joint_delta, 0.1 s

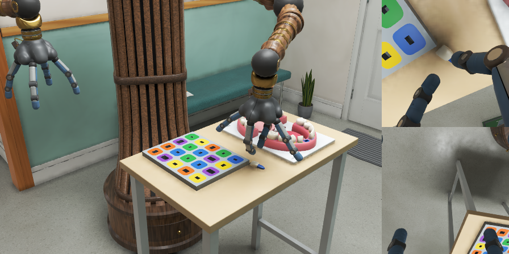R joints 74 77 -91 121 78 -96 -43, 557 -378 231, 0 0 -100, 0 100 0, 195, tips 0 -110 179, 109 0 179, 0 109 179, -109 0 179. L joints 43 74 -99 74 80 -78 -12, 771 306 75, -4 -3 -100, -71 71 1, 30, tips 0 25 179, 146 0 157, 0 -25 178, -143 0 160. Torso joints 410. Base. Camera 1859 -44 689, -89 11 -43, 13 99 -2

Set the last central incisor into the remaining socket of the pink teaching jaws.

R501500500500500500500500 L500490502493494509515501t500500500i500500500m500500500r496500496 B500500500
